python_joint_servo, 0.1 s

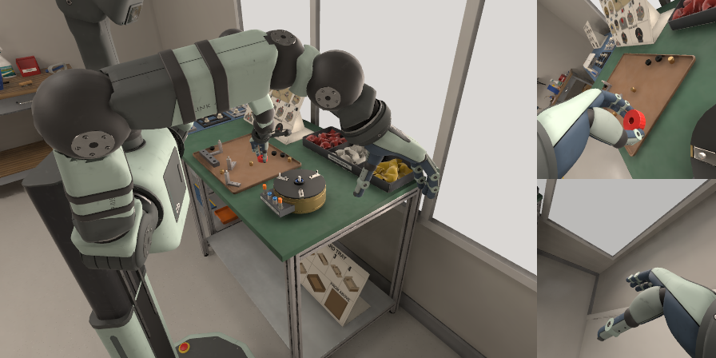R joints 168 24 26 92 45 -36 -29, 525 -250 457, 0 0 -100, 100 0 0, 81, tips 13 -10 103, 18 89 104, 3 89 105, -11 90 102. L joints 138 5 -21 126 27 -10 83, 332 452 141, 0 0 -100, 30 -95 0, 30, tips 13 -17 104, 20 -60 105, 5 -59 105, -8 -35 47. Torso joints 797. Base. Camera 336 -665 762, 1 84 -54, 100 -6 -7
right.servo_j([2.933, 0.418, 0.453, 1.599, 0.780, -0.623, -0.509])
right.gripper.move(0.081)
right.move_thumb(0.013, -0.010, 0.103)
right.move_index(0.018, 0.089, 0.104)
right.move_middle(0.003, 0.089, 0.105)
right.move_ring(-0.011, 0.090, 0.102)
left.servo_j([2.417, 0.088, -0.373, 2.202, 0.468, -0.178, 1.442])
left.gripper.move(0.030)
left.move_thumb(0.013, -0.017, 0.104)
left.move_index(0.020, -0.060, 0.105)
left.move_middle(0.005, -0.059, 0.105)
left.move_ring(-0.008, -0.035, 0.047)
torso.move(0.797)
base.move(0.000, 0.000, 0.000)

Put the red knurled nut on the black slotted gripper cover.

right.servo_j([2.936, 0.419, 0.454, 1.602, 0.781, -0.623, -0.508])
left.servo_j([2.398, -0.003, -0.252, 2.060, 0.508, -0.431, 1.568])
left.gripper.move(0.015)
left.move_thumb(0.014, -0.034, 0.100)
left.move_index(0.019, -0.051, 0.103)
left.move_middle(0.005, -0.050, 0.102)
